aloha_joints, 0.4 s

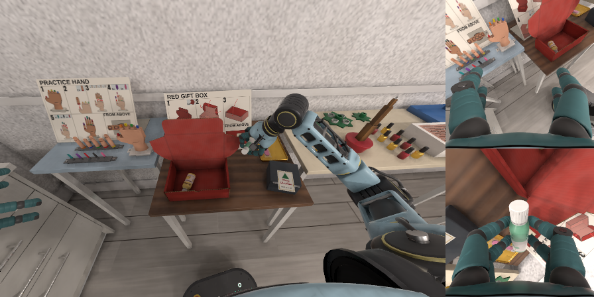R joints 34 50 -22 123 61 -95 6, 491 -218 190, 42 22 -88, 69 55 46, 21, tips 19 -19 131, 19 18 131, -19 19 131, -19 -20 131. L joints -16 48 55 124 -83 91 -128, 399 384 280, 62 -49 -61, -70 -70 -14, 112, tips 19 66 131, 19 -66 131, -19 -66 131, -19 66 131. Torso joints 684. Base. Head -15 46. Camera 130 -20 585, 67 -18 -72, -26 -97 0
[-0.284, 0.845, 0.956, 2.165, -1.449, 1.585, -2.230, 1.00, 0.019, 0.066, 0.131, 0.019, -0.066, 0.131, -0.019, -0.066, 0.131, -0.019, 0.066, 0.131, 0.595, 0.869, -0.381, 2.139, 1.060, -1.656, 0.102, 0.19, 0.019, -0.019, 0.131, 0.019, 0.018, 0.131, -0.019, 0.019, 0.131, -0.019, -0.020, 0.131, 0.684, 0.000, 0.000, 0.000, -0.258, 0.798]

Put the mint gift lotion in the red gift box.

[-0.284, 0.845, 0.956, 2.164, -1.449, 1.585, -2.231, 1.00, 0.019, 0.066, 0.131, 0.019, -0.066, 0.131, -0.019, -0.066, 0.131, -0.019, 0.066, 0.131, 0.799, 0.697, -0.684, 2.144, 0.924, -1.815, -0.006, 0.05, 0.019, -0.014, 0.130, 0.019, 0.010, 0.129, -0.019, 0.010, 0.128, -0.019, -0.011, 0.128, 0.684, 0.000, 0.000, 0.001, -0.257, 0.798]
